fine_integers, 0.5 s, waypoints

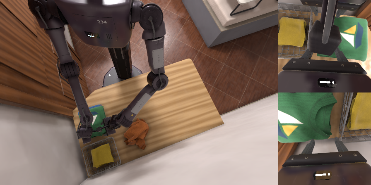R 614 -131 96, 17 -30 -94, 90 44 2, 70. L 556 -11 93, 25 -49 -84, -90 -44 -1, 70. Base. Camera 554 223 1159, -26 -2 -96, -11 99 1
61435,-13121,9567,14985,23961,-2394,6955,55554,-1106,9275,23388,-14649,6998,7033,0,0,0

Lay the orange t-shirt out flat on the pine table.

59706,-13320,15477,14955,23281,840,6955,53858,470,15322,25425,-16226,6366,7033,-6,8,1
